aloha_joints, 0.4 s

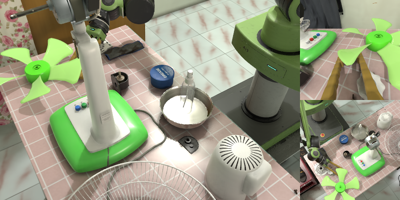R joints 27 38 146 57 61 -73, 833 -194 19, 76 43 -49, 50 -87 0, 37. Torso joints 15. Camera 1014 554 643, -37 -59 -72, -85 53 0
[0.473, 0.671, 2.545, 0.999, 1.064, -1.275, 0.39, 0.015]

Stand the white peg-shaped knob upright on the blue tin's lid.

[0.473, 0.670, 2.545, 0.998, 1.065, -1.275, 0.32, 0.015]
